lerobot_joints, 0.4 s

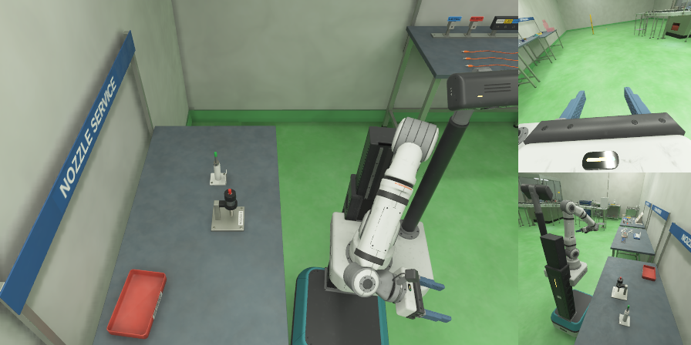R joints 20 -4 134 63 93 47, 357 103 331, -2 95 -31, 100 1 -2, 72. Torso joints 440. Base. Camera 848 -293 1244, -69 -9 -72, -14 99 0
{"j1.pos": 19.8, "j2.pos": -3.6, "j3.pos": 133.8, "j4.pos": 62.8, "j5.pos": 93.2, "j6.pos": 46.9, "grip.pos": 65, "t1.pos": 439.8, "forward.pos": 0.0, "left.pos": 0.0, "turn_left.pos": 0.0}

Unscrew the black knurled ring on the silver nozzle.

{"j1.pos": 36.5, "j2.pos": -8.9, "j3.pos": 130.9, "j4.pos": 55.5, "j5.pos": 78.1, "j6.pos": 53.3, "grip.pos": 65, "t1.pos": 439.8, "forward.pos": -0.1, "left.pos": 0.0, "turn_left.pos": 0.0}
